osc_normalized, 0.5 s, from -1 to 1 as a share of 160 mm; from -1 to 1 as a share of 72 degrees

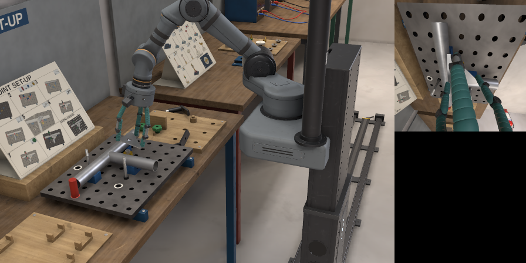R 579 94 116, 18 16 -97, -69 -68 -24, 87. Base. Camera -300 1414 917, 38 -81 -45, -91 -41 -4

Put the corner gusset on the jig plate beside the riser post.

[0.005, 0.066, -0.101, 0.000, 0.000, 0.000, -0.19, 0.000, 0.000, 0.000]
